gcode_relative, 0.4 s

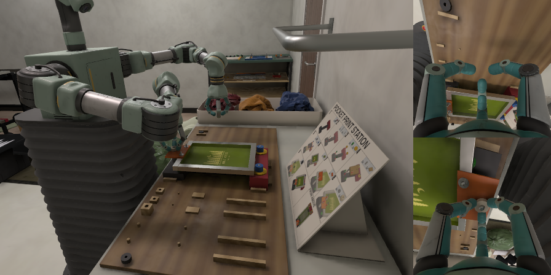R 325 31 106, 0 0 -100, -95 31 0, 21, tips 0 -20 146, 17 9 146, -15 8 146. L 455 295 141, 0 0 -100, 73 68 0, 26, tips 0 21 132, 18 -10 132, -18 -10 132. Base. Camera 661 -829 521, -21 90 -39, 98 21 -6

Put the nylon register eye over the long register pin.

T1 G91 G1 X0.6 Y0.4 Z-1.9 A0.0 B0.0 C0.0 S6.1
T2 G91 G1 X0.0 Y0.0 Z0.0 A0.0 B0.0 C0.0 S26.2
